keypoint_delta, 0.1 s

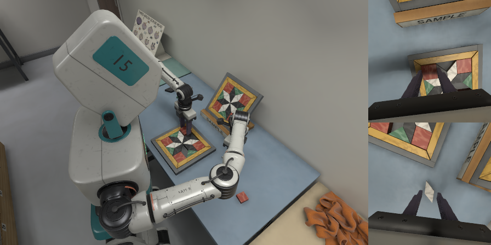R 214 879 582, 1 100 0, 67 0 74, 48. L -11 882 756, 0 100 0, 56 0 -83, 48. Camera 927, -2 74 67, 100 2 0

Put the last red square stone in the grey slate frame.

R500500500 L500504500496500505502500496
